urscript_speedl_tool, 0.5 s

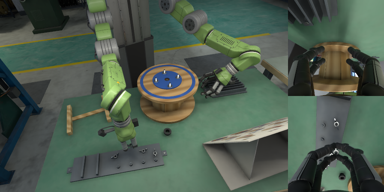R -114 586 343, 0 100 0, -34 0 94, 0, tips 18 -4 145, 18 4 145, -18 6 146, -18 -6 146. L 261 587 642, -69 72 -1, 3 2 -100, 59, tips 18 38 147, 18 -38 147, -18 -38 147, -18 38 147. Base. Camera 660, -6 68 73, 100 9 0

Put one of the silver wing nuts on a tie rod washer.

speedl(in_tool([-0.162, 0.149, -0.152, 0.00, 0.00, -0.21]), a=5) # right
rq_move(255) # right
set_thumb([0.000, 0.014, -0.016]) # right
set_index([0.000, -0.017, -0.024]) # right
set_middle([0.000, -0.018, -0.024]) # right
set_ring([0.000, 0.018, -0.024]) # right
speedl(in_tool([0.000, -0.001, -0.001, 0.00, 0.00, 0.00]), a=5) # left
rq_move(135) # left
set_thumb([0.000, 0.000, 0.000]) # left
set_index([0.000, 0.000, 0.000]) # left
set_middle([0.000, 0.000, 0.000]) # left
set_ring([0.000, 0.000, 0.000]) # left
set_base([0.000, 0.000, 0.000])
